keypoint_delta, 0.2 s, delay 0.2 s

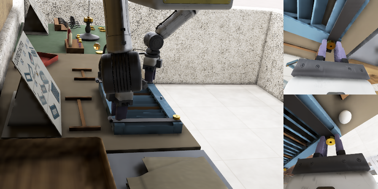R 88 548 1657, 0 100 0, 29 0 96, 24. L -31 543 1210, 0 100 0, 47 0 -89, 24. Base. Camera 1412, 3 36 93, 100 -9 0

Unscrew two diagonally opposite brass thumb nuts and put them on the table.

R499500500504500484498500516 L502501500514500492486500510
